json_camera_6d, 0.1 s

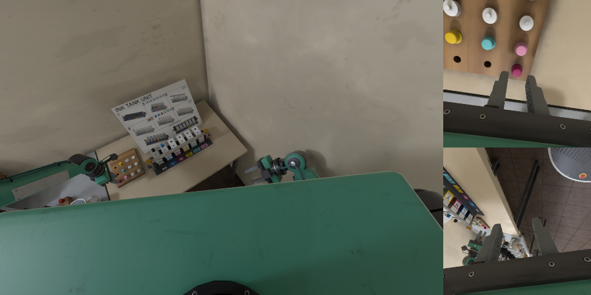R 131 129 664, -67 39 63, 48 87 -2, 44. L -565 168 783, 1 49 87, 57 72 -41, 26. Base. Head -6 61. Camera 826, 0 -49 -87
{"right": {"position": [0.131, 0.129, 0.664], "rotation": [0.560, -0.291, 0.775, 0.485, 0.874, -0.021], "gripper": 0.044}, "left": {"position": [-0.565, 0.168, 0.783], "rotation": [0.825, -0.495, 0.272, 0.565, 0.718, -0.406], "gripper": 0.026}, "base": [0.000, 0.000, 0.000], "head": [-0.106, 1.058]}

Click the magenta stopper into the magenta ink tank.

{"right": {"position": [0.131, 0.129, 0.664], "rotation": [0.560, -0.292, 0.775, 0.485, 0.874, -0.022], "gripper": 0.044}, "left": {"position": [-0.565, 0.172, 0.790], "rotation": [0.825, -0.494, 0.274, 0.565, 0.716, -0.409], "gripper": 0.026}, "base": [0.000, 0.000, 0.000], "head": [-0.104, 1.058]}
